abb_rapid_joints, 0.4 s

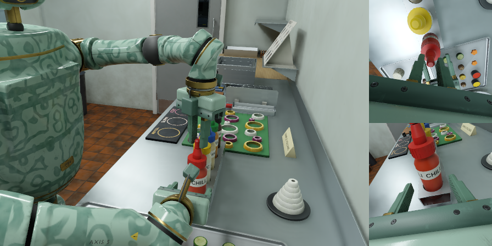R joints 80 37 -96 71 -32 61 -116, 554 -76 985, 0 95 -31, 100 0 -1, 72. L joints 104 -2 -86 54 135 -119 -23, 553 -19 1091, 0 0 -100, 87 -50 0, 25. Torso joints 343. Base. Camera 666 -598 1387, -23 89 -39, 97 26 2
T_ROB_R: MoveAbsJ [80.4,37.3,-95.6,70.9,-32.3,60.5,-115.8], vmax, fine, tool0;
T_ROB_R: g_MoveTo 72.1;
T_ROB_L: MoveAbsJ [103.7,-1.6,-86.4,54.2,134.5,-119.3,-23.4], vmax, fine, tool0;
T_ROB_L: g_MoveTo 24.7;
Set_torso [343.0];
Set_base [0.0,0.0,0.0];

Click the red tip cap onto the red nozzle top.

T_ROB_L: MoveAbsJ [105.5,-2.1,-86.1,53.0,136.9,-121.4,-22.6], vmax, fine, tool0;
